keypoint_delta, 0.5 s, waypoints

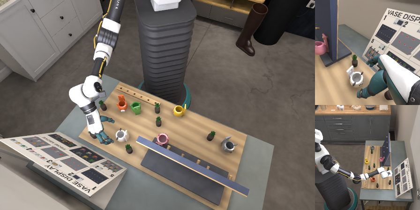R -223 810 330, 47 88 1, 1 1 -100, 87, tips 15 -4 125, 24 97 125, 6 98 125, -10 40 66, -22 39 60. Base. Camera 914, -1 86 50, 100 1 0

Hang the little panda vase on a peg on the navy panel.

R524550500502498484502498516t500507500i500490500m500491500r500500500l500500500
